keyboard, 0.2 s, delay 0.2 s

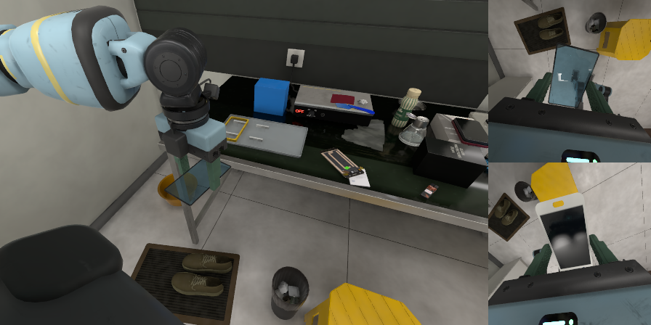R 378 311 11, 0 100 0, 83 1 -56, 73. L -86 308 315, 0 100 0, 84 -1 -55, 66. Base. Camera 506, 0 66 75, 100 0 0

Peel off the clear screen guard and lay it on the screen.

R> x2 L> x2 B 1 -9 0.2
